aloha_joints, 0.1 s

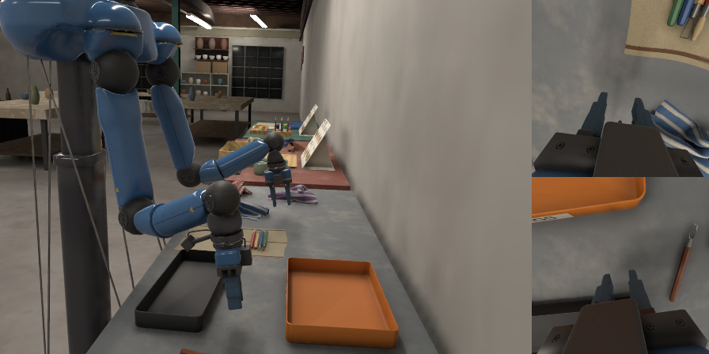R joints 38 8 108 3 -108 -40, 420 -465 865, 15 -5 -99, 5 -100 6, 28. L joints 6 9 110 1 -109 -96, 504 259 882, 17 0 -99, -99 0 -17, 42. Torso joints 668. Base. Camera 517 -1359 1342, -4 97 -22, 100 5 4
[0.112, 0.156, 1.923, 0.020, -1.908, -1.674, 0.44, 0.661, 0.140, 1.891, 0.056, -1.882, -0.691, 0.30, 0.668, 0.000, 0.000, 0.000]

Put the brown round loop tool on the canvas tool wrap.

[0.112, 0.156, 1.924, 0.019, -1.909, -1.674, 0.44, 0.760, 0.204, 1.794, 0.058, -1.868, -0.677, 0.33, 0.668, 0.000, 0.000, 0.000]
